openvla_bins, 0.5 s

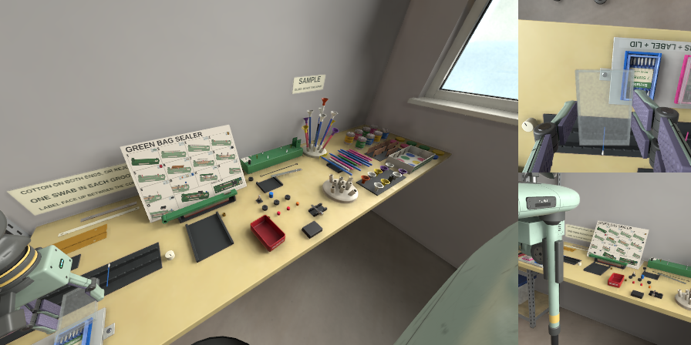R -371 266 347, 1 80 60, -83 34 -45, 59. Base. Camera 558, 0 -80 -59

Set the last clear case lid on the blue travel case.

96 197 142 128 137 134 114 128 128 128
